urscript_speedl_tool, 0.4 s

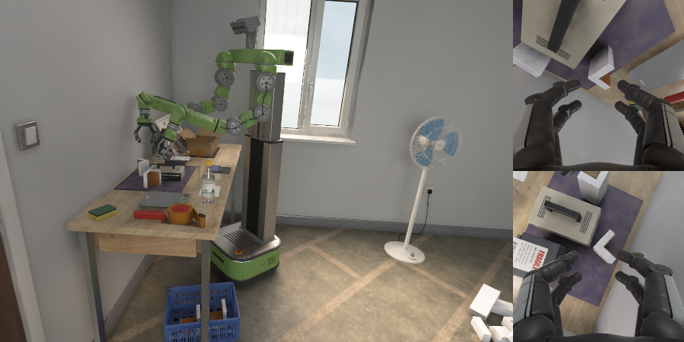R -632 457 1764, 12 90 -42, -91 -7 -42, 53, tips 18 -35 147, 18 34 147, -18 34 147, -18 -35 147. L -495 482 1578, -38 88 -29, 65 3 -76, 53, tips 18 35 147, 18 -34 147, -18 -34 147, -18 35 147. Base. Camera 657, 2 33 95, 100 -6 0

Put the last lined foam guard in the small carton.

speedl(in_tool([-0.027, 0.026, 0.046, 0.00, 0.00, 0.00]), a=5) # right
rq_move(147) # right
set_thumb([0.000, 0.000, 0.000]) # right
set_index([0.000, 0.000, 0.000]) # right
set_middle([0.000, 0.000, 0.000]) # right
set_ring([0.000, 0.000, 0.000]) # right
speedl(in_tool([0.002, 0.001, 0.003, 0.00, 0.00, 0.00]), a=5) # left
rq_move(149) # left
set_thumb([0.000, 0.000, 0.000]) # left
set_index([0.000, 0.000, 0.000]) # left
set_middle([0.000, 0.000, 0.000]) # left
set_ring([0.000, 0.000, 0.000]) # left
set_base([0.000, 0.000, 0.000])
